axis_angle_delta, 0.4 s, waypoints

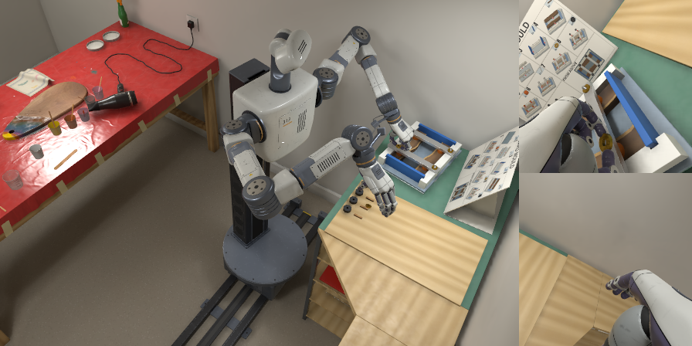R 551 -73 1222, 0 0 -100, 100 0 0, 96, tips 15 -12 123, 21 106 124, 4 106 125, -13 107 122, -28 104 102. L 344 458 938, -3 17 -99, -100 -5 2, 10, tips 17 -29 107, 18 -63 108, 6 -45 65, -10 -42 58, -22 -41 52. Base. Camera 934 -936 2296, -49 46 -74, 68 73 1

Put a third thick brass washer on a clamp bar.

right position: 0.0 0.0 0.0
left position: -2.9 11.0 1.1; rotation: 0.99 0.12 0.11 5.1; gripper: 0.0; thumb: 0.0 -0.4 -0.2; index: 0.1 0.6 -0.3; middle: 0.0 0.0 -0.2; ring: 0.0 0.0 -0.1; little: 0.0 0.0 -0.1
base: 0.0 0.0 0.0
